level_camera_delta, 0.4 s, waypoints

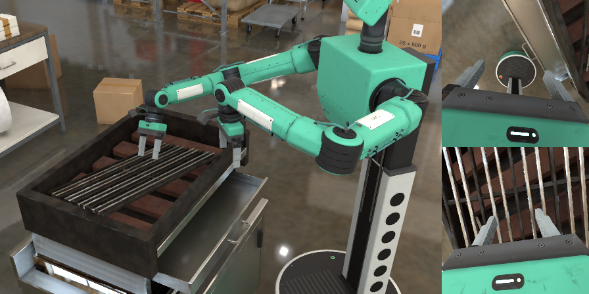R -265 986 1550, -15 86 -49, -73 24 64, 72. L 31 808 1276, 0 100 0, -32 0 95, 110. Camera 2017, 0 52 85, 100 -1 0

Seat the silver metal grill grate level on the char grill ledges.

R478538471500501501500 L500500500
